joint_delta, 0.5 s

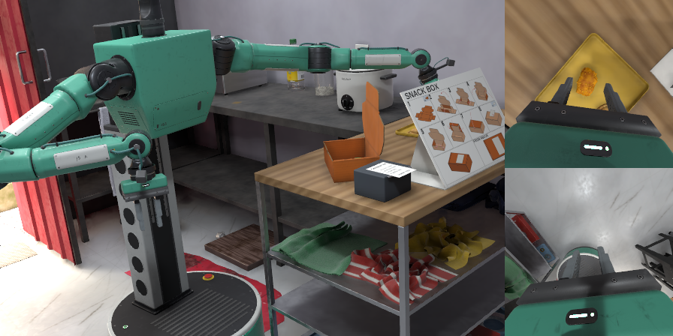R joints 11 71 -27 136 59 -93 78, 383 -361 43, 10 -7 -99, -46 -89 2, 34. L joints 63 66 -57 37 80 -62 -6, 617 858 82, 37 18 -91, 45 -89 1, 62. Torso joints 610. Base. Camera 1541 -1185 629, -65 69 -32, 74 66 -10

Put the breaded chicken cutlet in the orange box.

R500499500499500500500500 L479470524434538530373503 B500500500
